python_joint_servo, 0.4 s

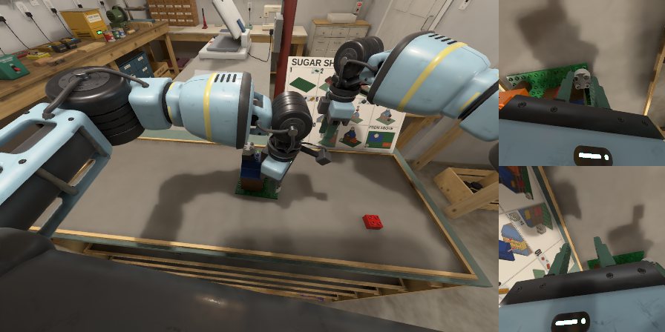R joints 124 18 -97 61 -81 91 131, 630 -145 117, 0 0 -100, -100 -2 0, 45. L joints 121 11 -97 94 -84 84 -29, 459 -12 64, 0 1 -100, -93 37 0, 30. Torso joints 417. Base. Head 10 49. Camera 185 13 441, 65 11 -75, 17 -99 0
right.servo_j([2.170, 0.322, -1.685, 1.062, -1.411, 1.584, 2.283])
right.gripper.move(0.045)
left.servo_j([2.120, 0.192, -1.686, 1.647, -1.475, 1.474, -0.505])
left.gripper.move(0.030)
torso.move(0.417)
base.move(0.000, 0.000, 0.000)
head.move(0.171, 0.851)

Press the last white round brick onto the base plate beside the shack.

right.servo_j([2.170, 0.321, -1.685, 1.061, -1.411, 1.584, 2.283])
left.servo_j([2.111, 0.194, -1.691, 1.645, -1.482, 1.468, -0.508])
left.gripper.move(0.000)
